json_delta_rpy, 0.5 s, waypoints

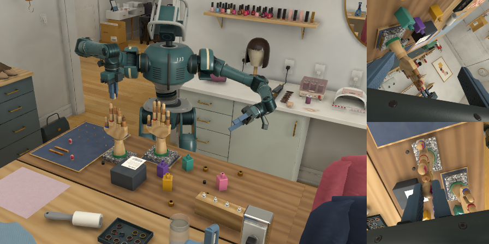R 496 -252 334, 0 0 -100, -86 52 0, 15. L 546 305 211, 37 -85 -38, 72 0 70, 100. Base. Camera 2016 -13 960, -89 5 -45, 4 100 3

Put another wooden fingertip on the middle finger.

{"right": {"position": {"x": 8.0, "y": 2.7, "z": -13.0}, "rotation": {"roll": 0.4, "pitch": -0.3, "yaw": -3.5}, "grip": 0.00}, "left": {"position": {"x": -0.3, "y": -0.5, "z": 0.5}}}
